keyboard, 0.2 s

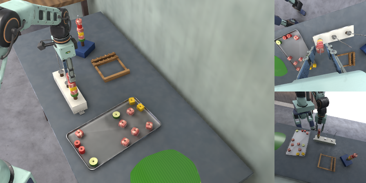R -285 834 879, -1 100 0, -51 0 86, 41. Base. Camera 1042, 0 73 68, 100 -1 0

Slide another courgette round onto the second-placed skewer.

> r2
